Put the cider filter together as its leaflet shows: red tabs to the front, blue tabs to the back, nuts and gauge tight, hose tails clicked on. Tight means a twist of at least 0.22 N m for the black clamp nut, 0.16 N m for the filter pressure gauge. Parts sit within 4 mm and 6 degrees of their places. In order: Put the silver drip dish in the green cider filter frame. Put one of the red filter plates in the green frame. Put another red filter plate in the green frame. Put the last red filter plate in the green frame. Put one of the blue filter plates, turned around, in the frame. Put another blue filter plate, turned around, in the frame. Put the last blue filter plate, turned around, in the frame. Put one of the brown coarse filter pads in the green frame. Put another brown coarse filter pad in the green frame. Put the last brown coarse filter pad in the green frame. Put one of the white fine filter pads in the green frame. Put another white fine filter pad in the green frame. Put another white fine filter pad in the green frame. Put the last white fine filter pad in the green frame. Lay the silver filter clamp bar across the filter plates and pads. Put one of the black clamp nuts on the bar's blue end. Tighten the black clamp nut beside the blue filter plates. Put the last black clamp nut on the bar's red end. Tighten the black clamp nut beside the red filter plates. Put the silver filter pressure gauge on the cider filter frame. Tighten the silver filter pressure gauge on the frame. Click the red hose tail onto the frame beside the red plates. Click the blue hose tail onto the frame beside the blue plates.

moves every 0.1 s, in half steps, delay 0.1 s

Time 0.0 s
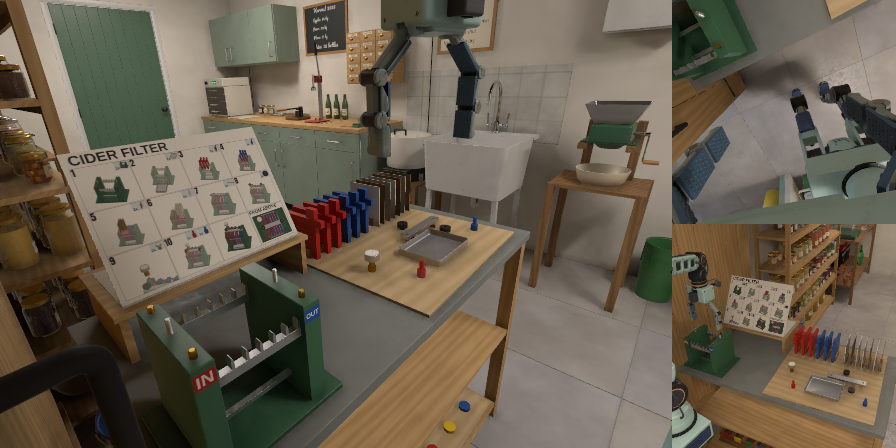C522 R527521356501600500578500562138e604439316

hold
R500494500
R500480500e500482500
R500464500e500464500
R500456500e500456500
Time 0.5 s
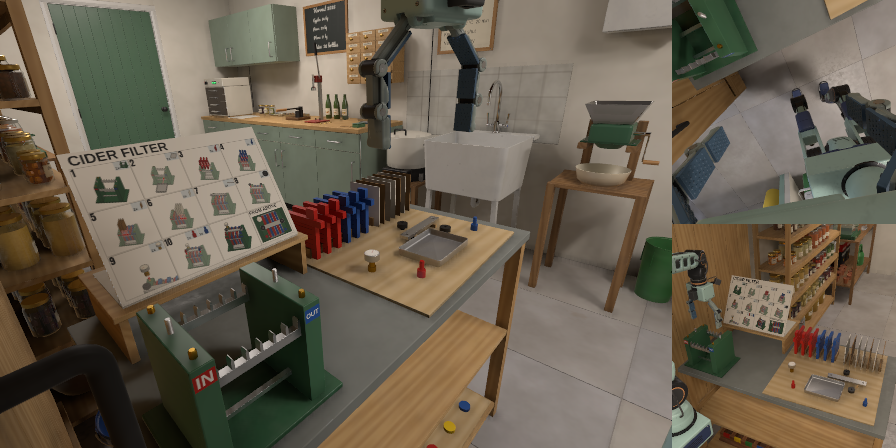C522 R527517356501600500578500562138e604435316

R500456500e500456500
R500466500e499460502
R500484500e499476502
hold
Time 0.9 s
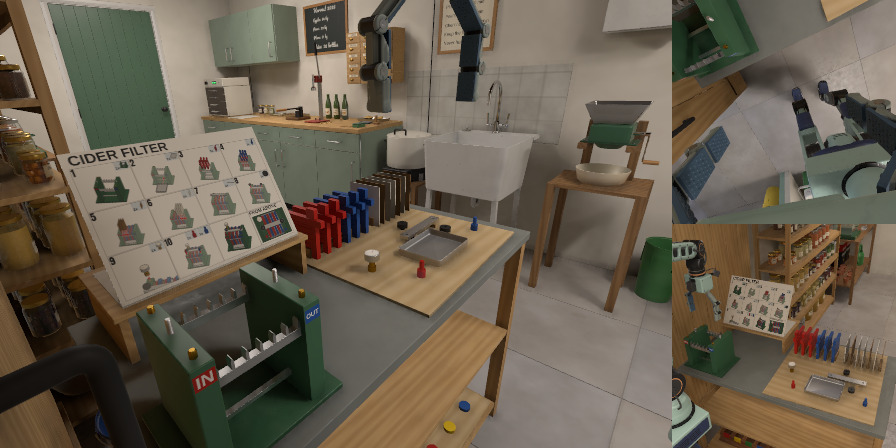C522 R527510356501600500578500562138e604427316

hold
R500498500
hold
hold
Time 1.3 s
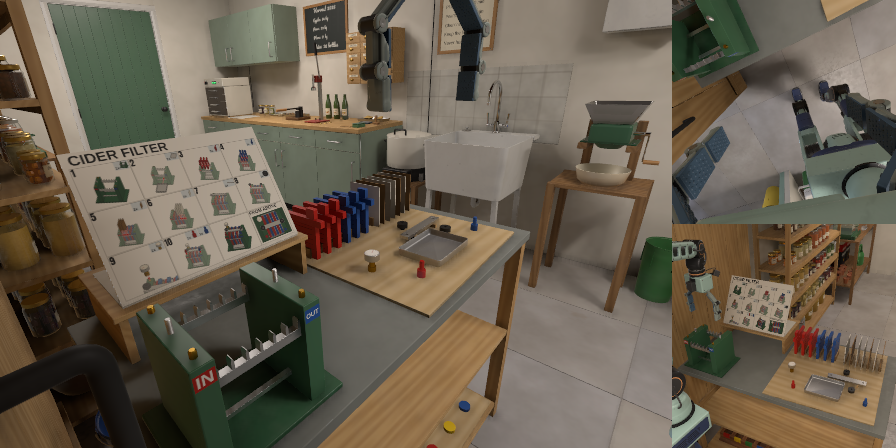C522 R527510356501600500578500562138e604428316

B502498501
B505494502
B509489504
B514484506
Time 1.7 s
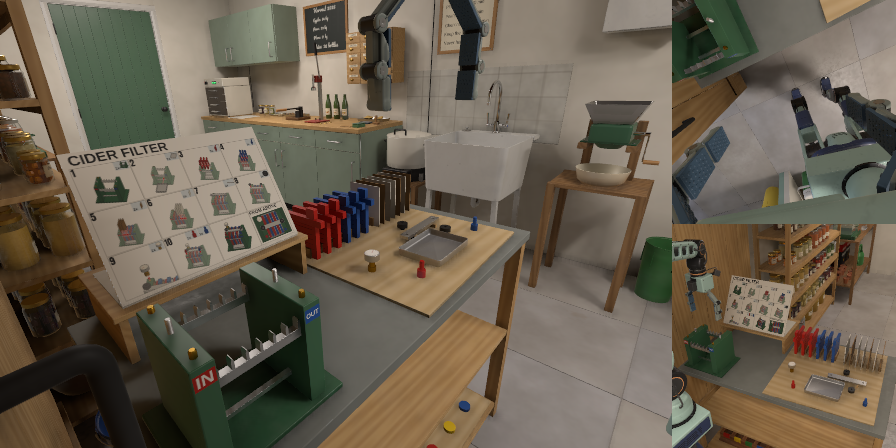C522 R528510358501600500578500563138e605428319

B518479508
B521475510
B524472511
B527468513
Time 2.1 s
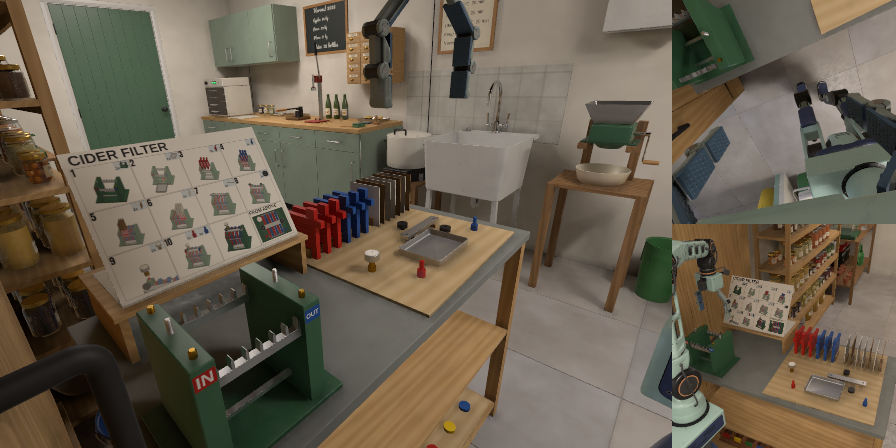C522 R529510369501600500576500565138e607428332

B529466514
B530465514
B531464514
B532464514
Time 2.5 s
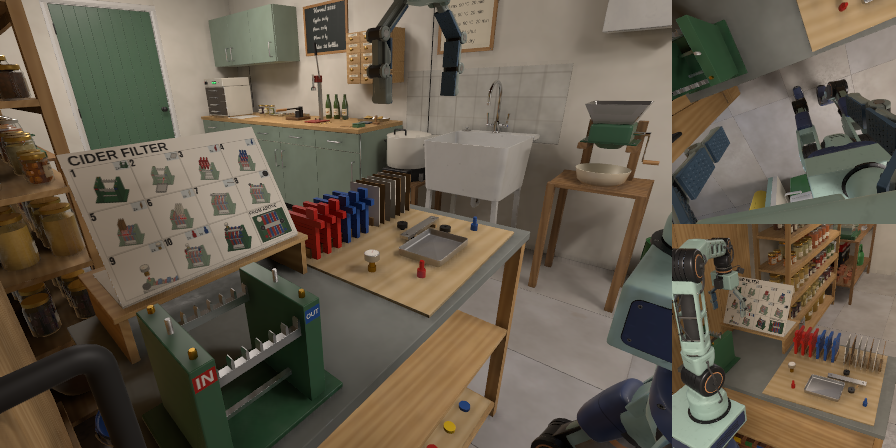C522 R530510385501600500573500568138e610428352

B530465513
B529466513
B528467513
B526470512
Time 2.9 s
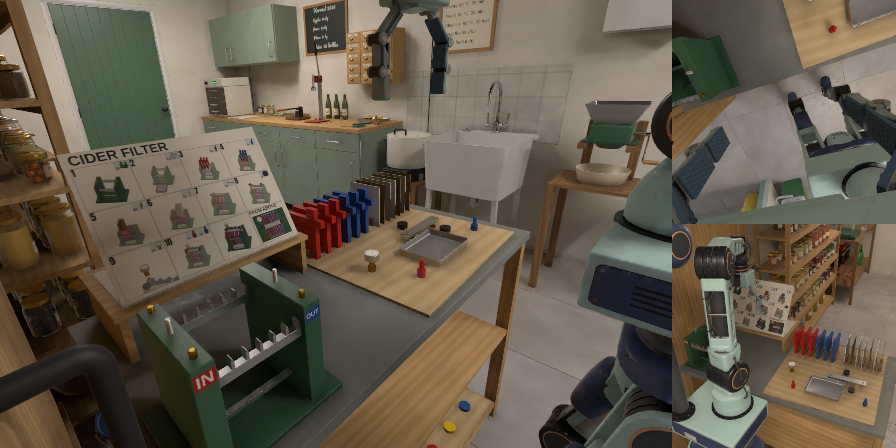C522 R531510401501600500570500571138e612428371

B523473511
B520477509
B516482507
B512486505
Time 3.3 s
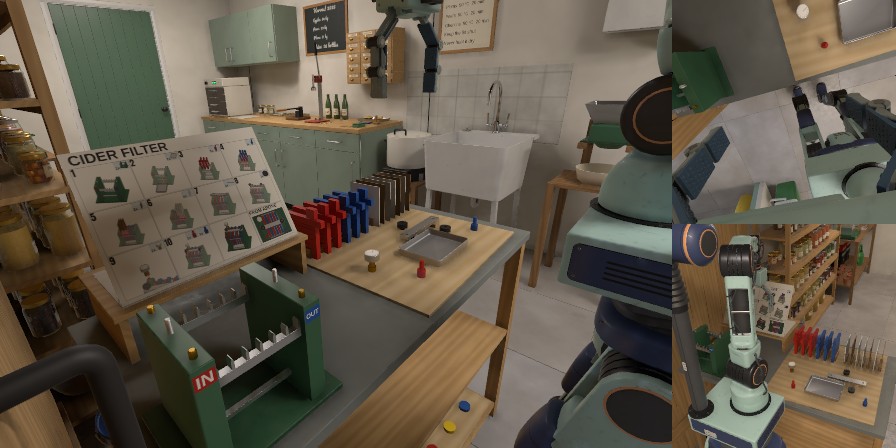C522 R530510413501600500568500573138e612428385

B507491504
hold
hold
hold
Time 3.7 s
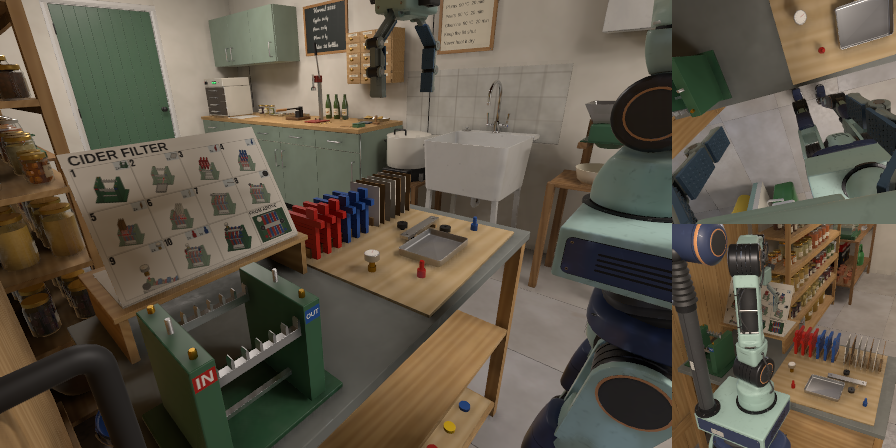C522 R530510415501600500568500574138e613428388

hold
hold
R489514513500500500460
R476530528500500500460
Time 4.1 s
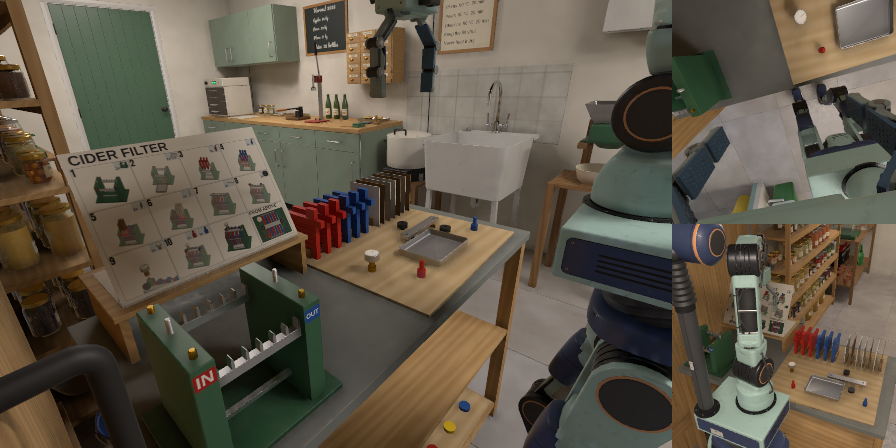C522 R530511416501600500568500574138e612428389

R465556550500500500460
R462576566500500500460
R479590571500498500460
R502598574501498503460
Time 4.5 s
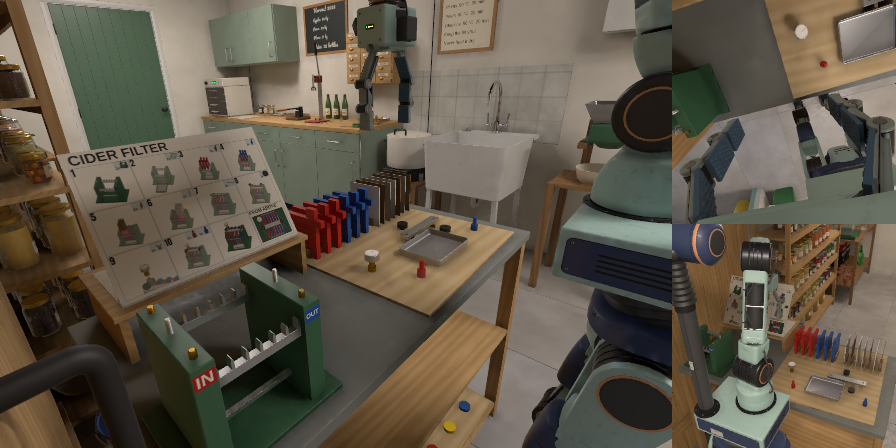C522 R523526428502600499567499574092e602430402

R524598569501500503460
R535596562501500503460
R537592554501498503467
R539590550
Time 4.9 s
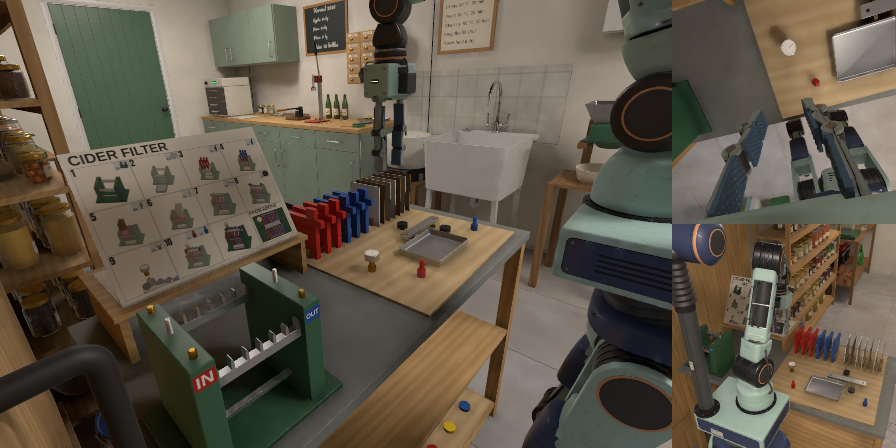C522 R529547442501600499567500574034e598433411

R539586548
R538584546
R535582543
R535580543
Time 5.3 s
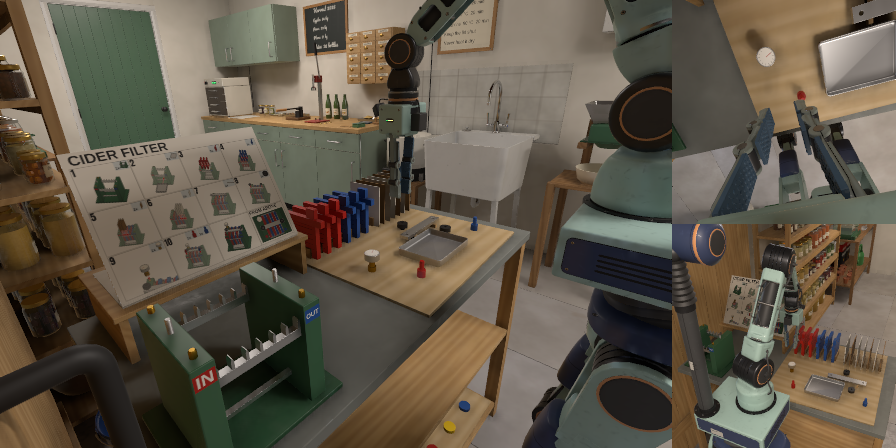C522 R537566452500600499566500575030e595438421

R533576542
R533576540e489532553
R533578540
R532574539502498501500
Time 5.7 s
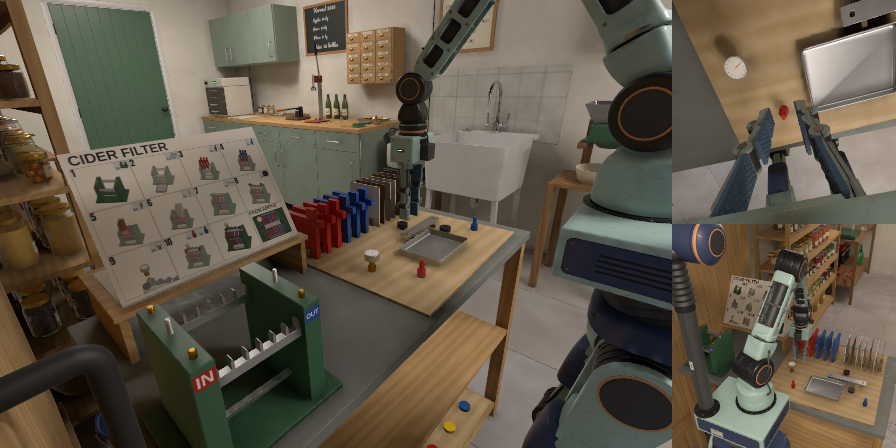C522 R545583461500600499567501575030e592445432

R529574534
R526574529
R517564520
R506550508
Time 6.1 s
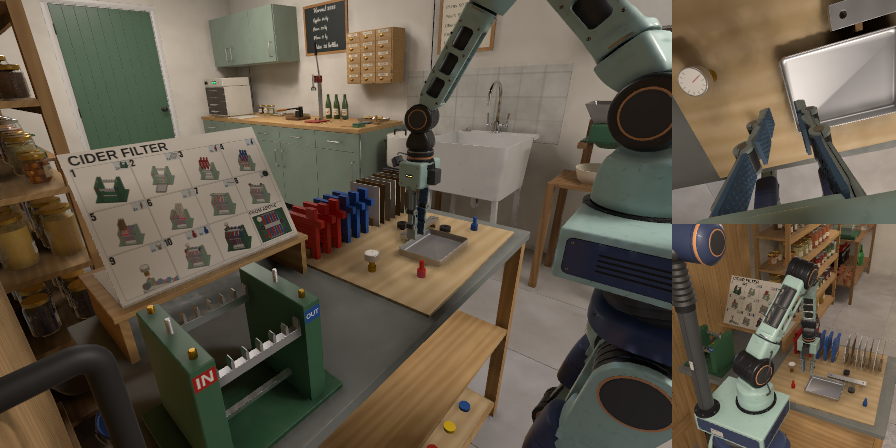C522 R550599467500600499566501575030e588454442

R501526503
hold
hold
hold
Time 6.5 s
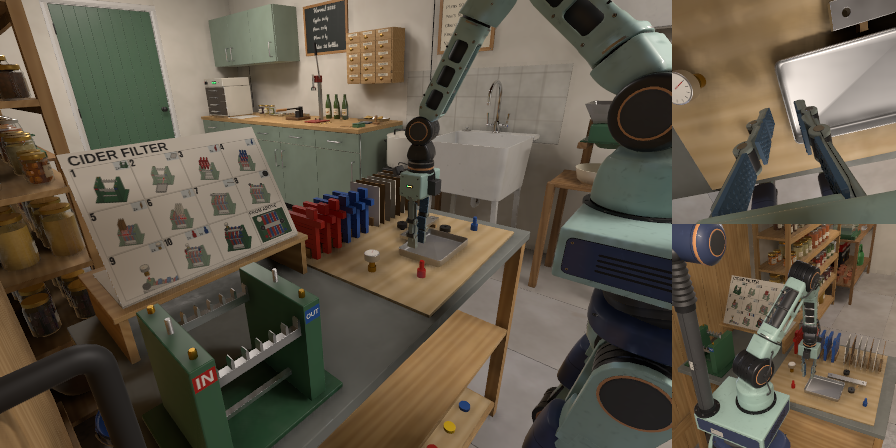C522 R550602467500600500566500575030e586456443

R503514499
R504528499
R504538499
R503540499
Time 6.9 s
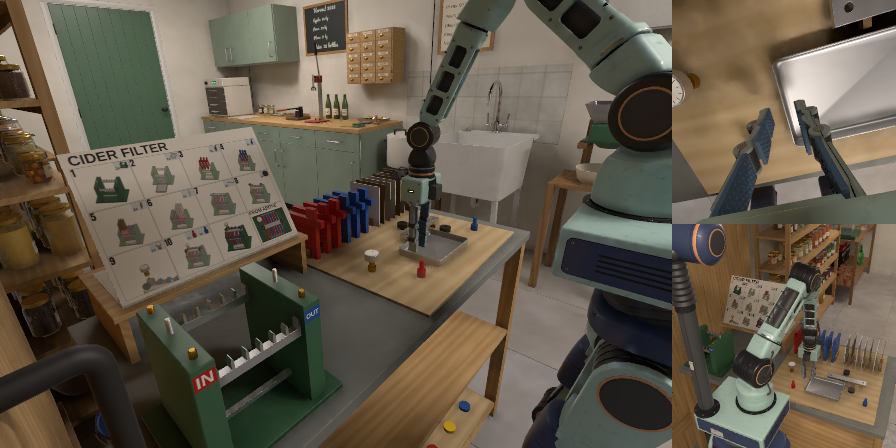C522 R551608467500600500566500575030e584459445

R503538499
R502530501
R500516500500500500500
hold
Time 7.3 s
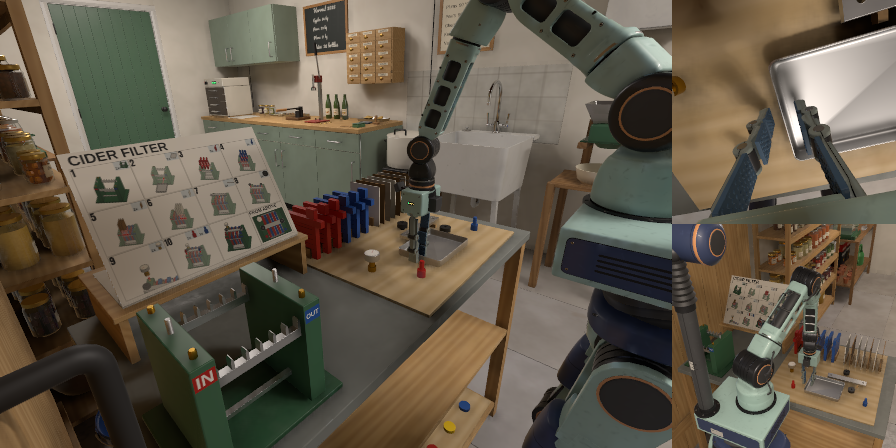C522 R551614467500600500566500575030e581464448

hold
R500500500500500500470
hold
hold
hold
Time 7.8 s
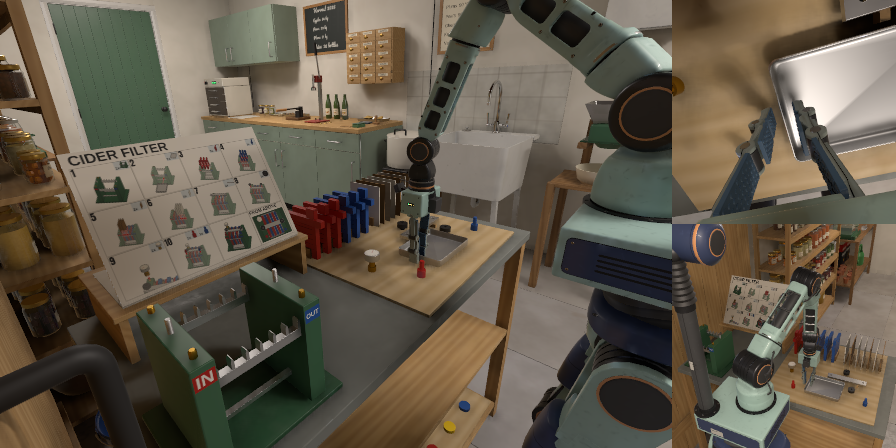C522 R551614467500600500566500575014e581464448

hold
hold
hold
hold
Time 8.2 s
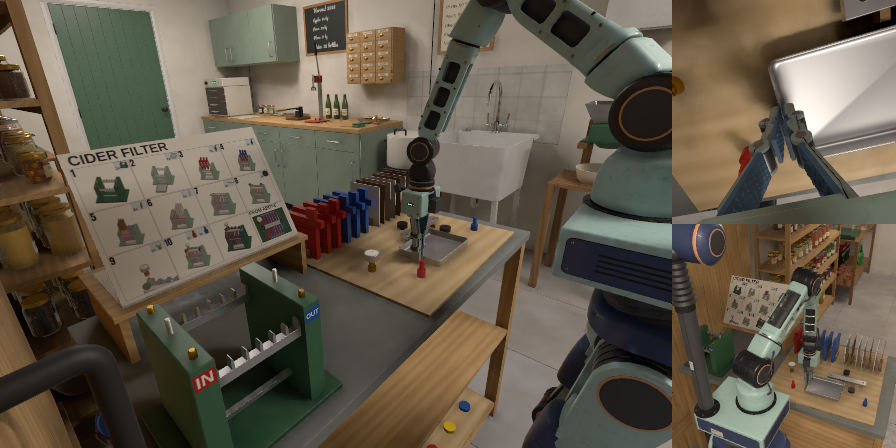C522 R551614467500600500566500575002e581464448

R499476497
R496454492500498500500
R488438465500490500500
R478432432501482498500
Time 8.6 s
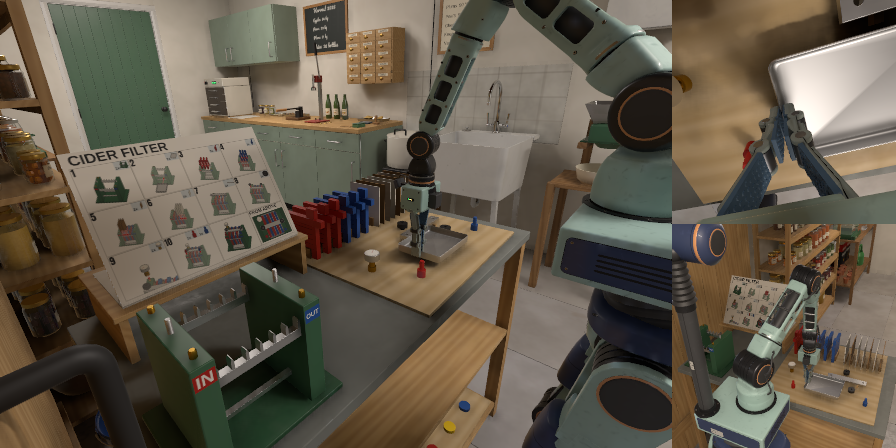C522 R551608466500600499565501576002e584457443

R471434405501476498500
R468442389501472498500
R472450382498470499500
R476456379498468499500
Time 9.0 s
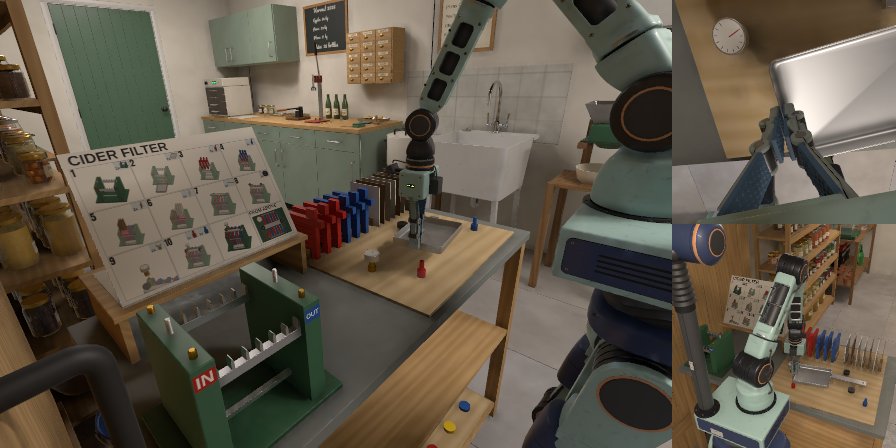C522 R544594444500600500549500587002e584446427

R481462374498468499500e504468440
R486466372498468499500e504472442
R492472374498470499500e501478444
R496478373500470500500e499482443
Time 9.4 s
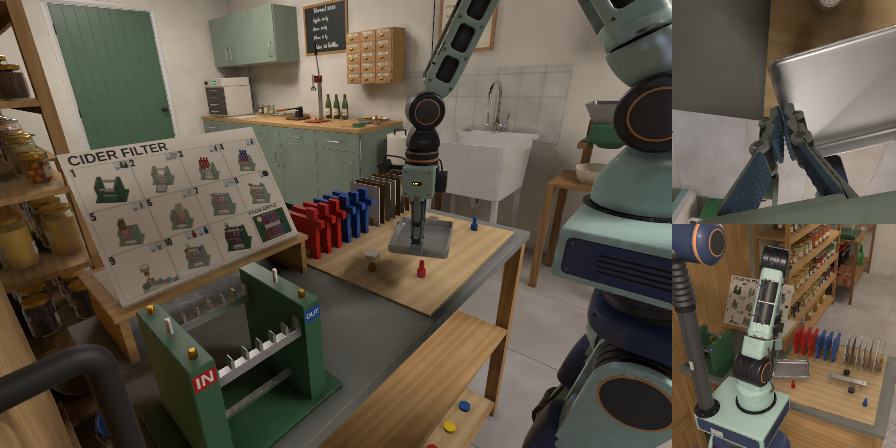C522 R541586417500600500527500596002e584439413

R502484368500468500500e495486444
R507490366498468499500e492490445
R510494371498470499500e489496448
R510494371498470499500
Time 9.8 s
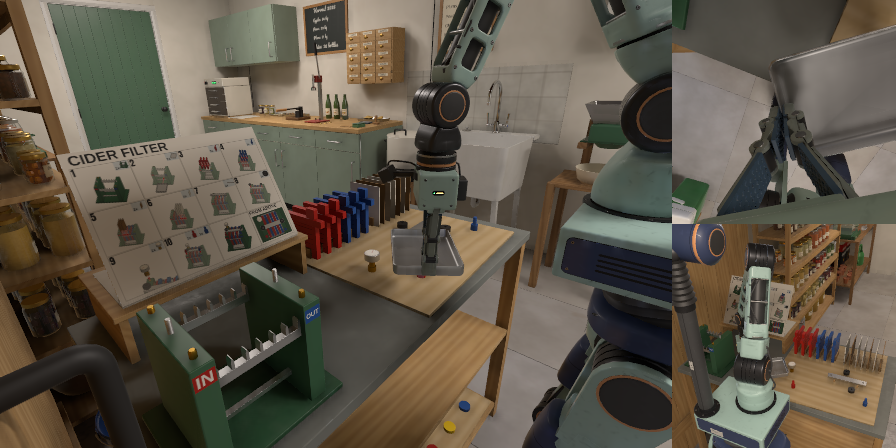C522 R541583389500600500504500600002e583437401

R512494370498470499500
R510496369498470499500
R504500369498470499500
R496504375500470500500
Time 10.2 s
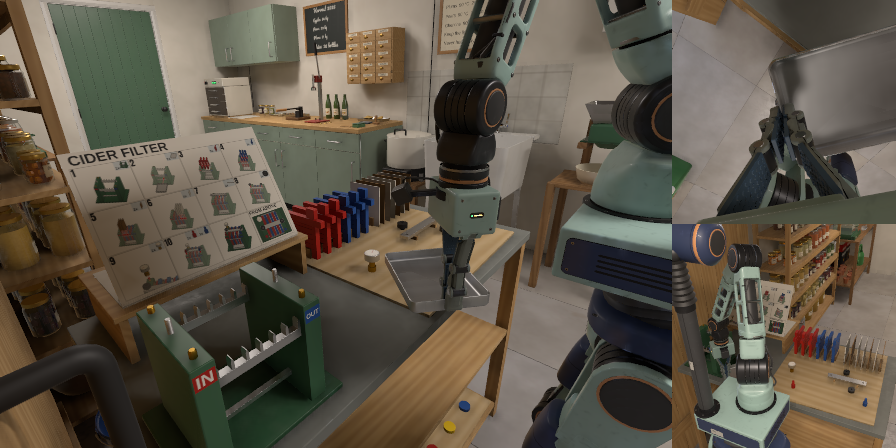C522 R544582361501600500481500598002e578438389

R486512380500470500500
R476518385497470501500
R465524392497468501500
R457528404497470501500
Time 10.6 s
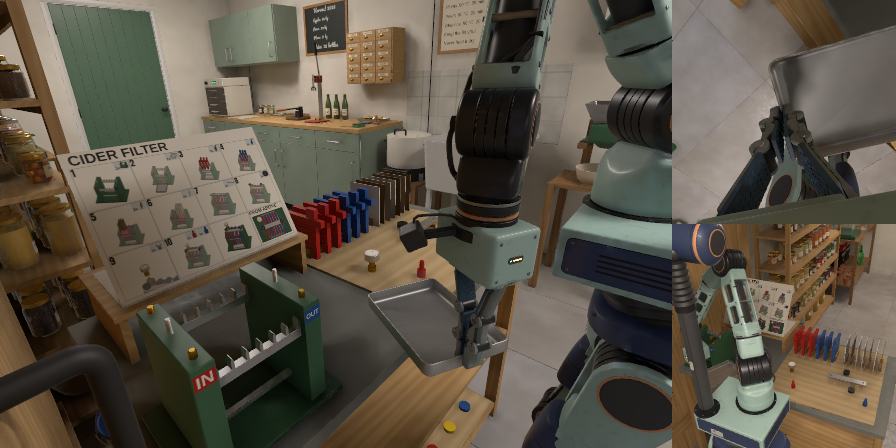C522 R540585335501600500459500591002e565446378

R449532415499472502500
R443536423499474502500
R438540430499476502500e441568467
R434544437499476502500
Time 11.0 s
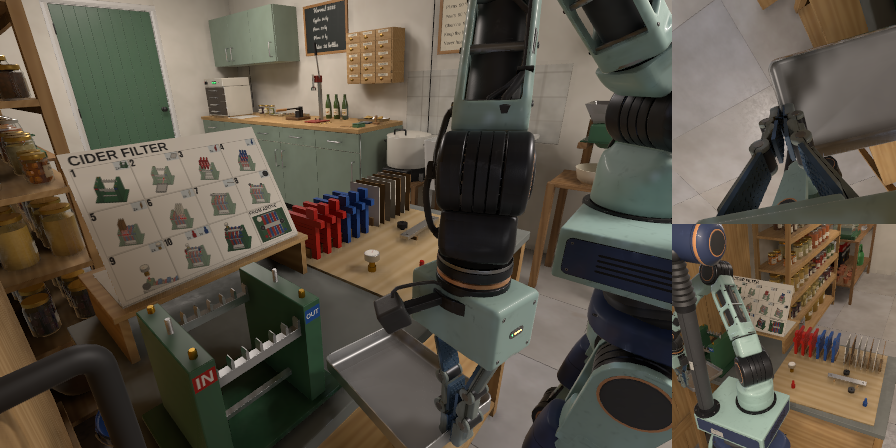C522 R528593316501600500440501580002e552460369

R435546448499478502500
R442548457499482504500
R461550471499488504500
R481544488
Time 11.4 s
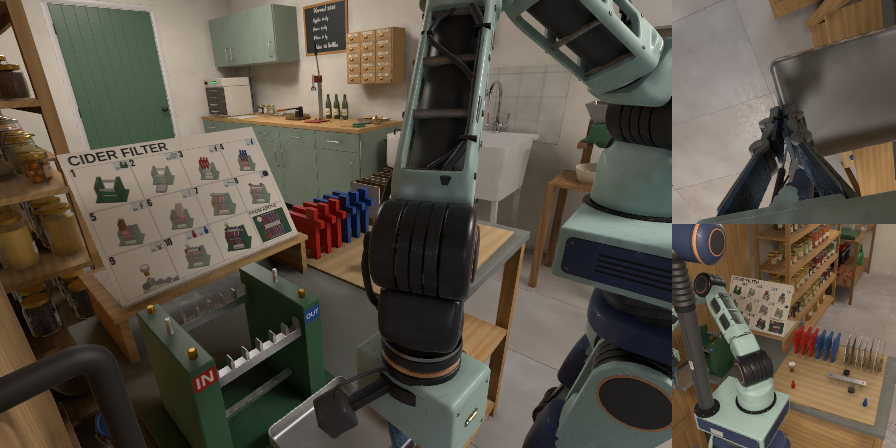C522 R516603305501600500429501570002e543475363

R492528498499498502500
hold
hold
hold
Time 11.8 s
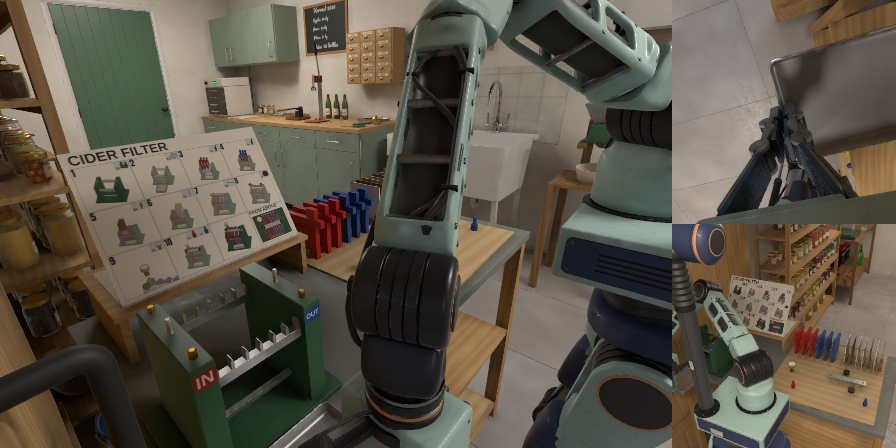C522 R514608304501600499428501569002e542478362

R488510511501500503500
R479520521503500505500
R473520527503500505500
R471514531503500503500
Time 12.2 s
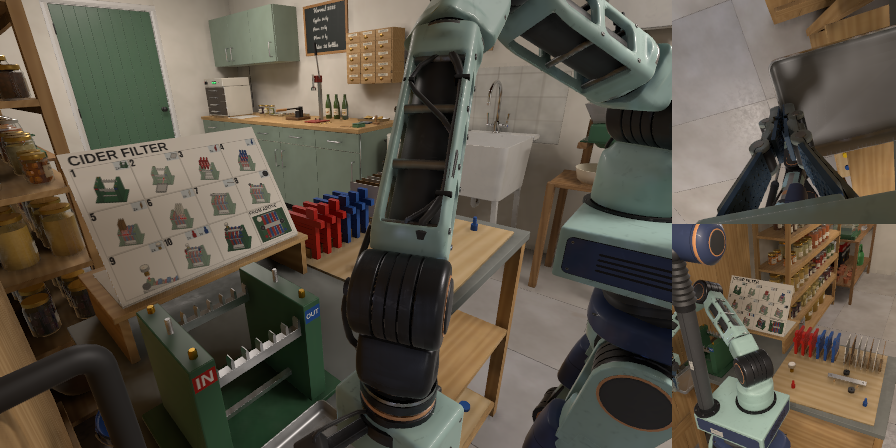C522 R511611307499600500428499569002e541479362

R468508534
R464502533
R458498539
R449498549501500503500
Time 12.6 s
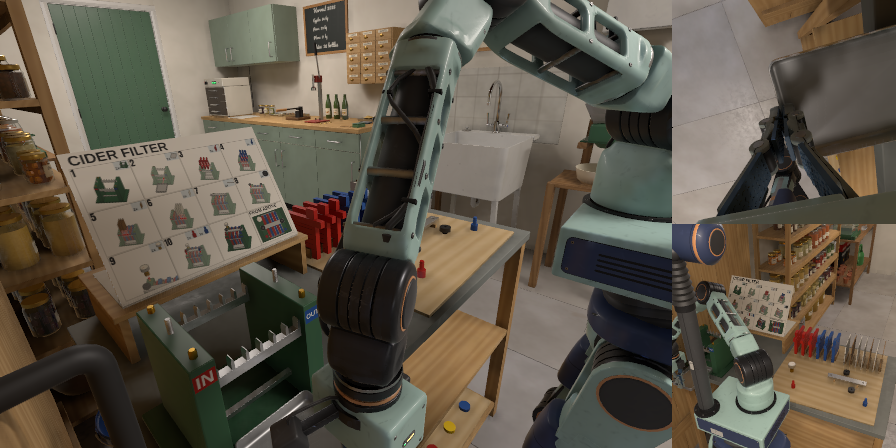C522 R504613314498600501428498569002e539482367

R443500555
R445500554
R446500552
R446500550e488522538
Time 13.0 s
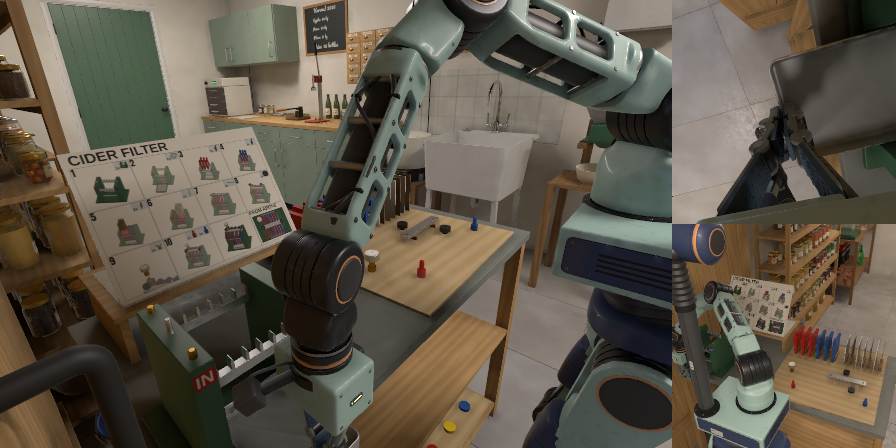C522 R492613326498600501428498569002e536485375

R455502542e488522530
R469502532
R485500514
R494500505
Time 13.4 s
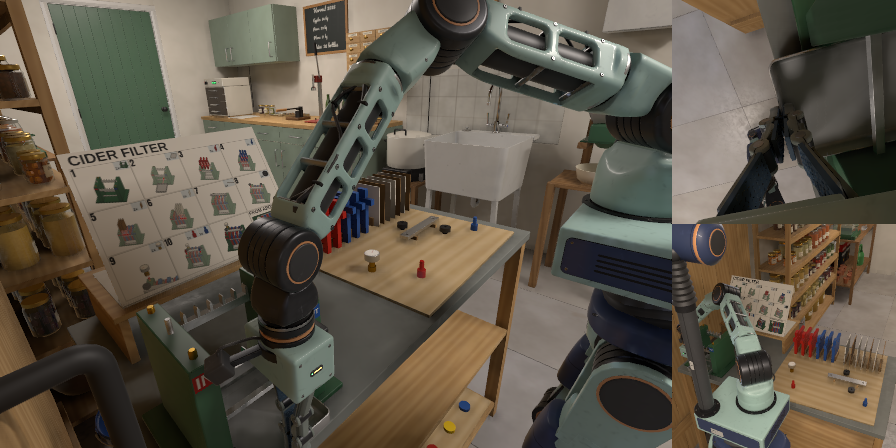C522 R484614334498600501428498569002e534488381

hold
hold
R500500500500500500512
hold
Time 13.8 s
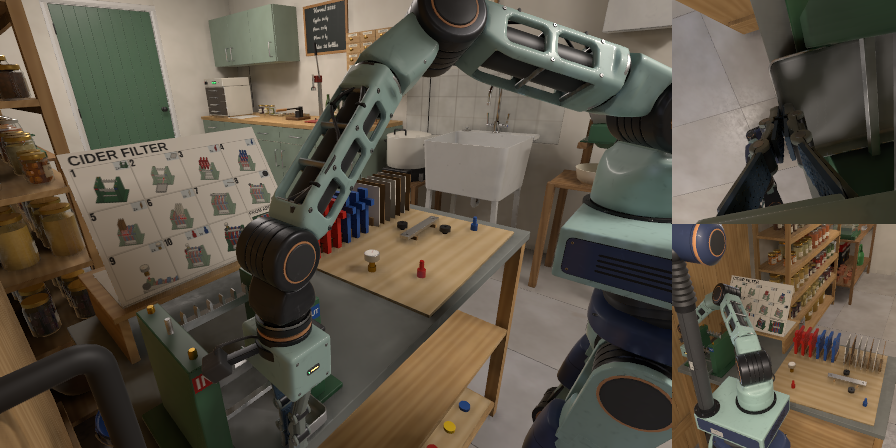C522 R483614334498600501428498569002e534488380

hold
hold
hold
hold
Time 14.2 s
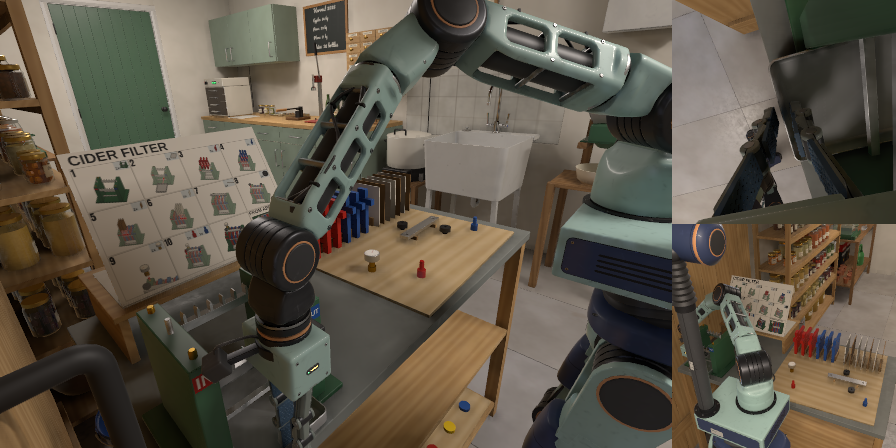C522 R483614334498600501428498569018e534488380

R493498508510500509500
R484496516519500519500
R477494518526500525500
R476496524527500527500
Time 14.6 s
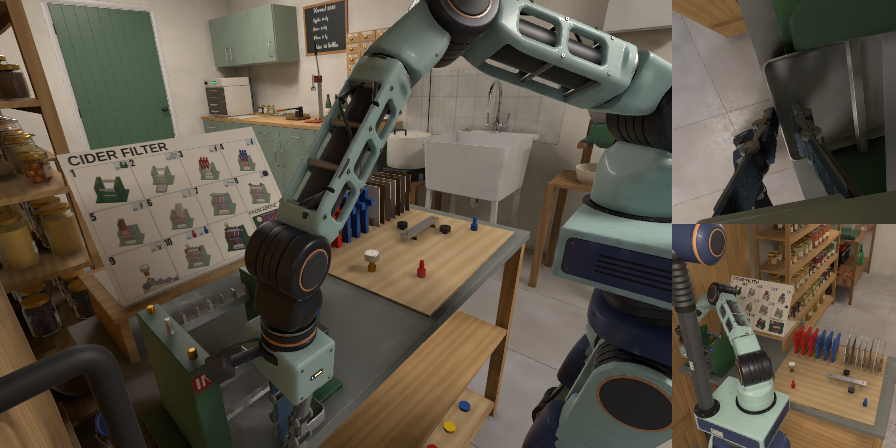C522 R480613337486598513429481568018e537484372

R476496522525500527500
R479494519522500524500
R486496510514500515500
hold
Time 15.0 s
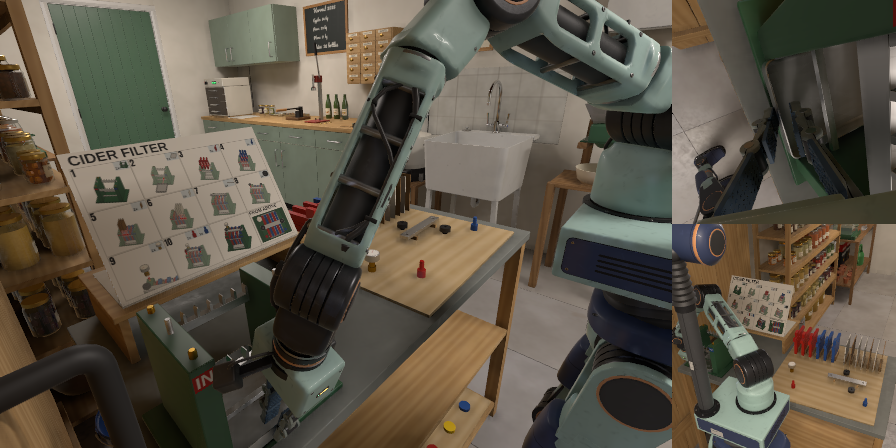C522 R476612341471592527434460563018e541482359

hold
hold
R508480494
R516458488
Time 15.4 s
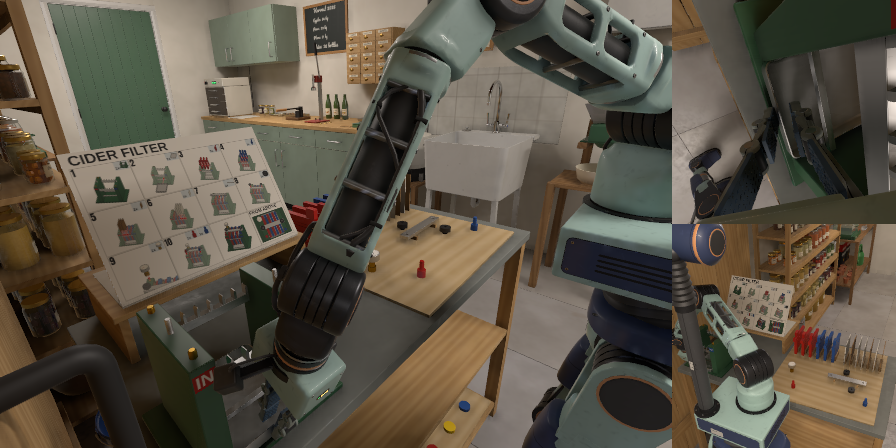C522 R477611341471591528434459563018e542481359

R530444478
R546438473
R556422482498500499500
R559406500494500498500
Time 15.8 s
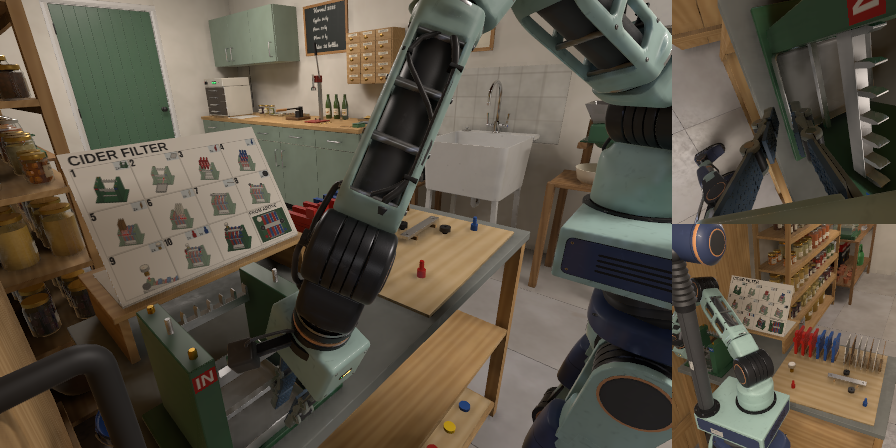C522 R485597336470591527434460563018e549468359

R552388523493500496500
R542380539492500493500
R536382551491498495500
R534384563491498495500
